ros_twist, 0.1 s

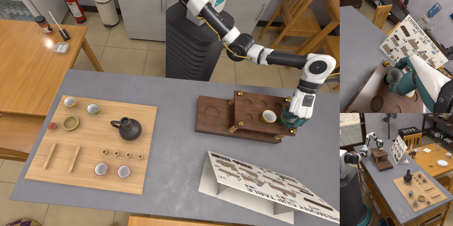R 682 -259 194, 0 0 -100, 64 -77 0, 43, tips 15 17 124, 24 76 125, 6 75 125, -10 43 56, -22 42 51. Base. Camera 500 -799 791, -27 30 -91, 70 71 3

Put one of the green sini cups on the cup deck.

twist: {linear: {x: 0.001, y: 0.003, z: -0.038}, angular: {x: 0.00, y: 0.00, z: 0.00}}
gripper: {position: 0.029}
thumb: {thumb_x: 0.000, thumb_y: 0.000, thumb_z: 0.000}
index: {index_x: 0.000, index_y: 0.000, index_z: 0.000}
middle: {middle_x: 0.000, middle_y: 0.000, middle_z: 0.000}
ring: {ring_x: 0.000, ring_y: 0.000, ring_z: 0.000}
little: {little_x: 0.000, little_y: 0.000, little_z: 0.000}
cmd_vel: {linear: {x: 0.000, y: 0.000}, angular: {z: 0.00}}
